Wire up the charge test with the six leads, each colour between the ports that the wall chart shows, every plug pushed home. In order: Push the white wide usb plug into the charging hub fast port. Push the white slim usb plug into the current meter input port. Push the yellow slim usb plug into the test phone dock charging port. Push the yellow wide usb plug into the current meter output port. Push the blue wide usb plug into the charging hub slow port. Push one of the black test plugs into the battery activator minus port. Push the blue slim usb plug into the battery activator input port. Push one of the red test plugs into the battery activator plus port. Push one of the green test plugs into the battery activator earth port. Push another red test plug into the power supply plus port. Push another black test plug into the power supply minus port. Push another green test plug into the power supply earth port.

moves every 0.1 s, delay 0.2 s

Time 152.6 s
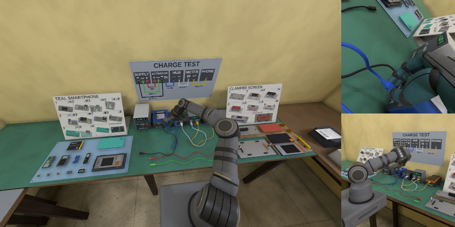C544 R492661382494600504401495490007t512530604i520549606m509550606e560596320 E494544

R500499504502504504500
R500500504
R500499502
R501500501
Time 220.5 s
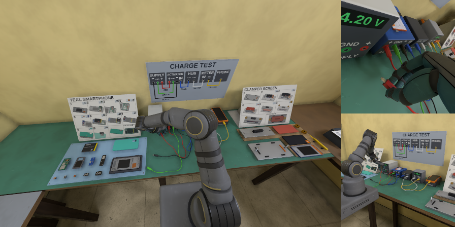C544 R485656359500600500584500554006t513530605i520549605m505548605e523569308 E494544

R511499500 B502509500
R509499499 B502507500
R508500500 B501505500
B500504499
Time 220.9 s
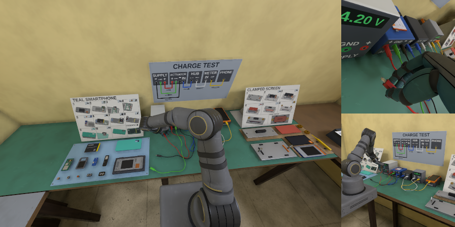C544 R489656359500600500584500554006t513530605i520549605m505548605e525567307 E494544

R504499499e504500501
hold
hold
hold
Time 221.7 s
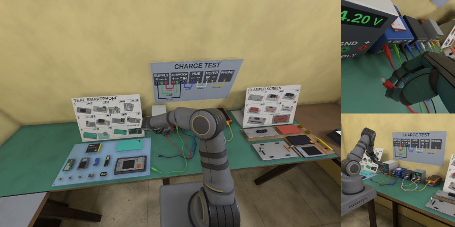C544 R490656359500600500584500554006t513530605i520549605m505548605e526568308 E494544

R497508517500518500500
R497508517500518500500
R497508518500518500500
R498506518500516500500
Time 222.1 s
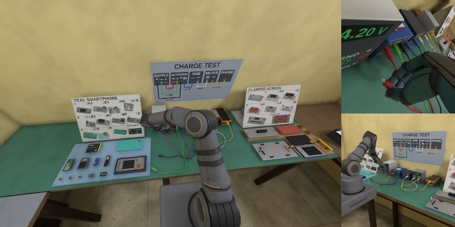C544 R489659365500600500594500534006t513530605i520549605m505548605e521576314 E494544

R498505517501514500500
R499503515501508500500
R499501512
R500500509
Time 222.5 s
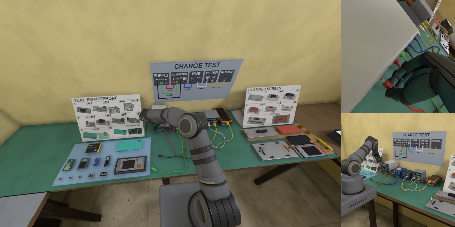C544 R488661371500600500599500515006t513530605i520549605m505548605e517584318 E494544

R500500507
R500499507
R499499506
hold
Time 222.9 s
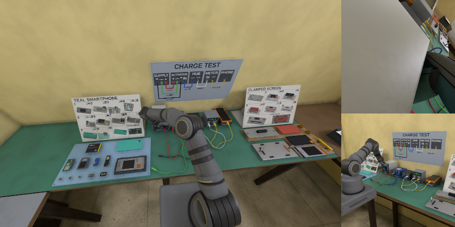C544 R488662375500600500599500513006t513530605i520549605m505548605e516587319 E494544

hold
hold
R499500504
R499500507
R498500508
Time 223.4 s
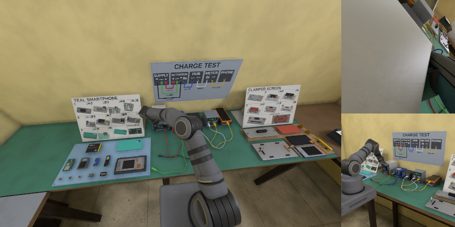C544 R487662376500600500599500513006t513530604i520549605m505548605e515587319 E494544

R498500508
R498500509
R498500509
R498500509502500501500
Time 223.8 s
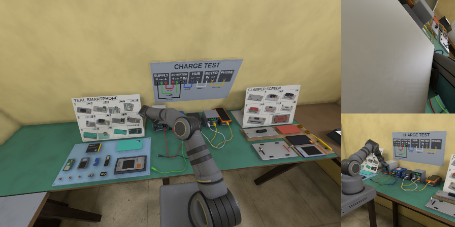C544 R487662377500600500599500513006t512530604i520549605m505548605e514589320 E494544

R498500509504500501500
R498500508505500501500t506525488i499490496
R499499508504499501500
R499499508503499500500t508525489
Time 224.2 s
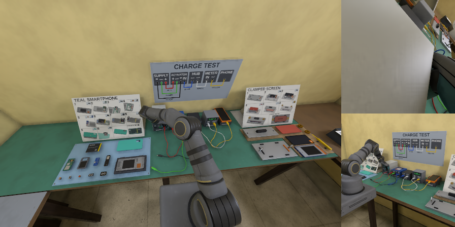C544 R487662379499600505599500513006t511531604i519549605m505549605e514587320 E494544

Rm500490495
R500499505t509525489e503502502
R500499503t510524489i499494498e505500501
R501499501e504497500
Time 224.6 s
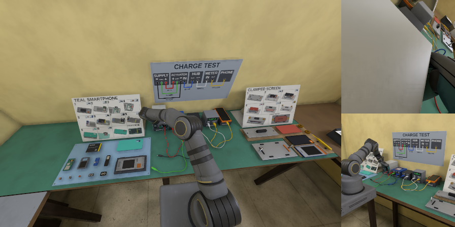C544 R487662378500600508599499513006t511531604i520550605m506549605e515587320 E494544

R502499500
R502500500t506524489
Rt505524489
Rt504524489
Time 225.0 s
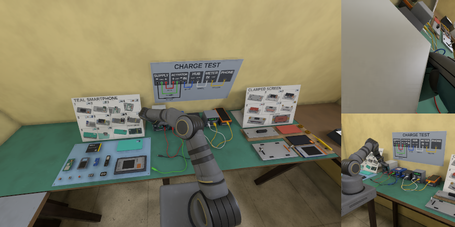C544 R487662377499600508599499514006t514531604i520551605m507549605e516585319 E494544

Rt503524489
hold
Rt502519492i499495498m499492496
Rt501506498i500498500m500497499
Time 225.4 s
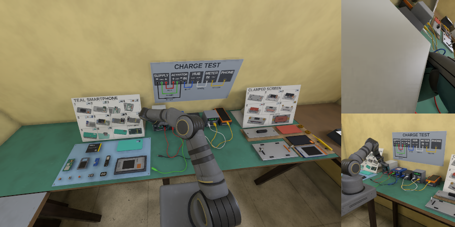C544 R487662377499600509599499514006t513531604i520551605m507550605e516585318 E494544

R501499502t501499500i500501500m500501500
R501498501t501499500i500501500
R501497500t501499500i500502500m500502500
R501492496t501498500i500503500m500502500
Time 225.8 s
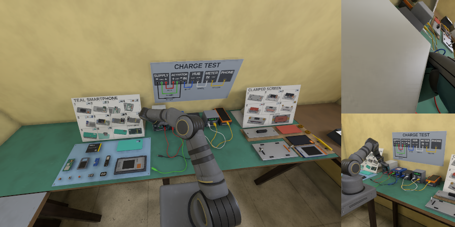C544 R487662377499600509599499514010t513529605i520552606m507551605e516586318 E494544

R502487492t500496500i500505500m500504500
R502481484t500495500i500503500m500502500
R503478478500499500500t499497500i500500499m499501500
R503481475499493500500i500499500
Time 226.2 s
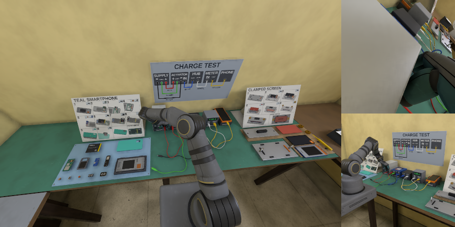C544 R488658374499600509599499514017t514526605i520556606m507554605e517582316 E494544

R503486476499486500500i500499500
R503491477498481499500
R503493477498480499500
R501495477498479499500e513480482
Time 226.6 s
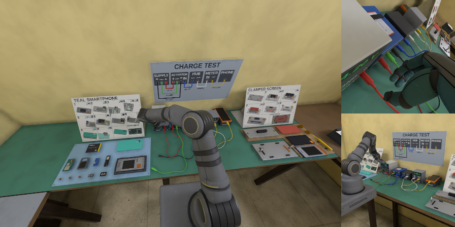C544 R488652365498600508596499528017t513525605i520555605m506554605e522571310 E494544

R500496477499479499500
R500497477499479499500
R500498477498480499500
R499498477498480499500
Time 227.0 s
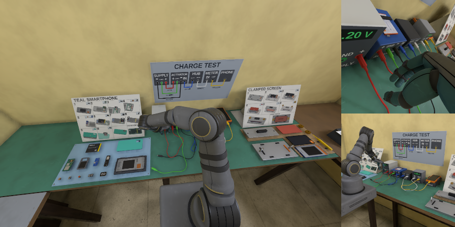C544 R488650356498600506585499553017t513525605i520555605m506554605e526563302 E494544

R499499477498479499500
R499499477499479499500
R499499476499479499500
R498500477499480499500
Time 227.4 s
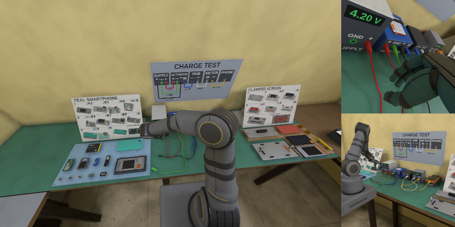C544 R488650348498600504567499574017t513525605i520555605m506554605e528557293 E494544

R498500477498480499500
R498502477498480499500
R498503477498479499500
R497506478499479499500
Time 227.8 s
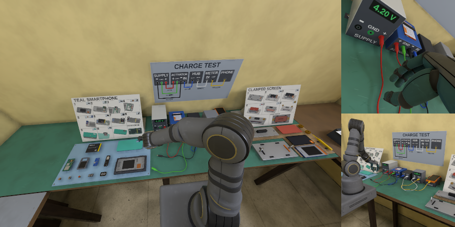C544 R487650339499600502545499589017t513525605i520555605m506554605e529552282 E494544

R497508481499480499500
R496513486499484499500
R496516491499489500500
R497512496e503503515
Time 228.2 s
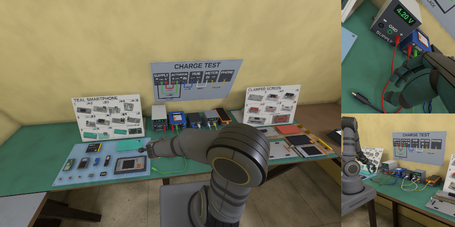C544 R485653331500600501521499598017t513525605i520555605m506554605e528550274 E494544

hold
hold
hold
R499509501
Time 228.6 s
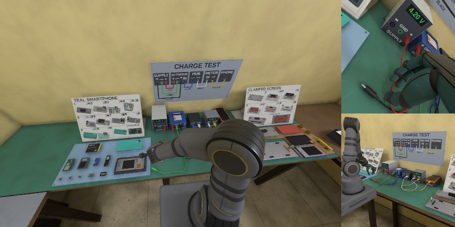C544 R485656330500600500516500599017t513525605i520555605m506554605e529551278 E494544

R497518501
R496525501499499500500
R496525501
R498522501500499500500
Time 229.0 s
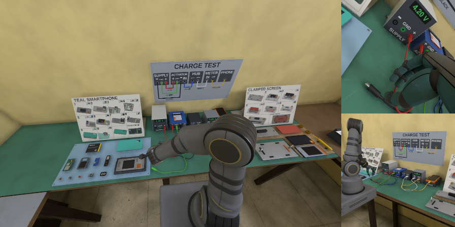C544 R484662330500600500516500599017t513525605i520555605m506554605e529554287 E494544

R499519501
R500514501
R500510500
R501505500
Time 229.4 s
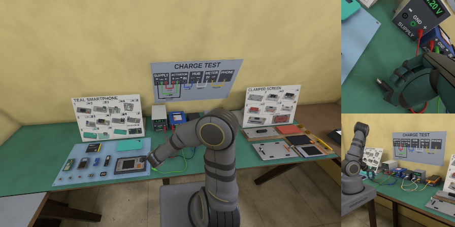C544 R483669330500600500515500599017t513525605i520555605m506554605e527559296 E494544

R501502500
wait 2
Rt500505500i500495500m499495500
hold
Rt500506500i500494500m500495500
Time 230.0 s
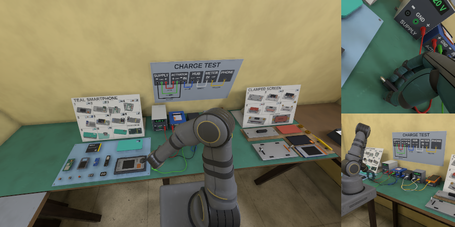C544 R483670330500600500515500599017t513525605i520554605m506554605e527560297 E494544

Rt500506500i500494500m500495500
Rt500502500i500494500m500495500
Rt500508497i499497498m500497498
Rt501519493i498493497m499494496
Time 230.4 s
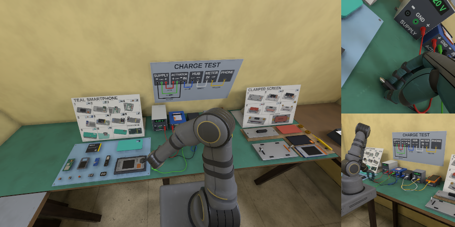C544 R483670330500600500515500599009t513527606i520549606m505549606e527559297 E494544

Rt503528487i497490494m499490493
Rt503528487i498488495m499489494
Ri498487494m499488494
hold
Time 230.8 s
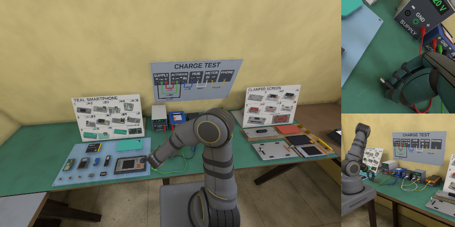C544 R483670330500600500515500599006t513530604i519548605m505548605e527560298 E494544

Rm500488494
hold
hold
Rt504526488
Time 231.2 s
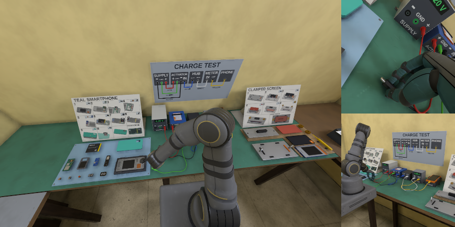C544 R483671330500600500515500599006t513530604i521548605m504548605e527560298 E494544

hold
hold
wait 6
R500493502
R499486504500501500500
